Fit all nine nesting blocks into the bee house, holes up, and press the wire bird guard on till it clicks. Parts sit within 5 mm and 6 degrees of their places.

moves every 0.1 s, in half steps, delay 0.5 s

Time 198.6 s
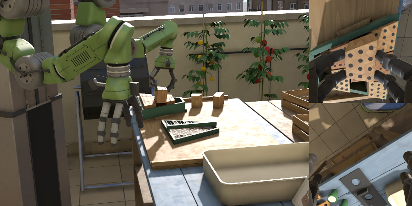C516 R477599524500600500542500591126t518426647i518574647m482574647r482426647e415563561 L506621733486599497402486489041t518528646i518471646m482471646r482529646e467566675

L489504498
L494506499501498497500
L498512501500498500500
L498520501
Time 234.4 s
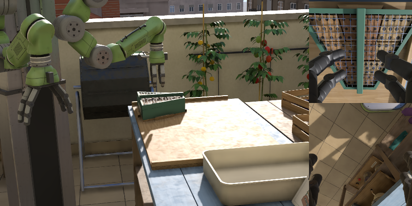C516 R416599570500600500572500569126t518426647i518574647m482574647r482426647e372564627 L502613745500600500489500599049t518532646i518468647m482468646r482532646e442573704

hold
hold
hold
hold
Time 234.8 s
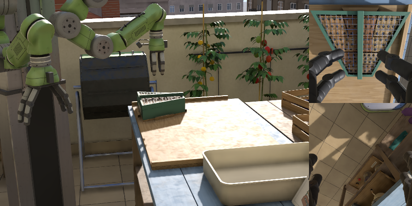C516 R416599570500600500572500569126t518426647i518574647m482574647r482426647e372564627 L502602745500600500489500599050t518533646i518467647m482467646r482533646e442566704

hold
hold
hold
hold
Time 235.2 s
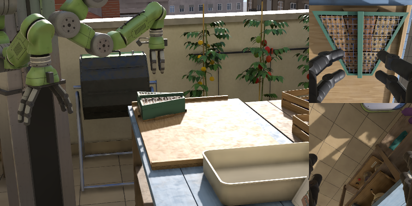C516 R417599571500600500572500569126t518426647i518574647m482574647r482426647e372564627 L502602745500600500489500599050t518533646i518467647m482467646r482533646e442566704

hold
hold
hold
hold
